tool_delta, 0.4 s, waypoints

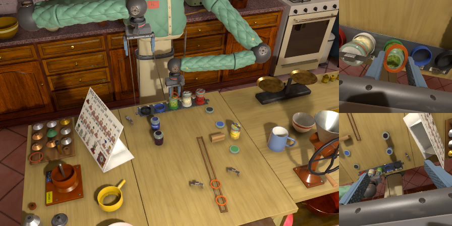R -140 720 1286, 0 100 0, -98 0 -22, 110. L 26 1177 1559, 0 100 -1, -96 0 -28, 42. Base. Camera 1297, 0 65 76, 100 0 0

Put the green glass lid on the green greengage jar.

R500500500500500500500 L500500500500500500497 B500500500
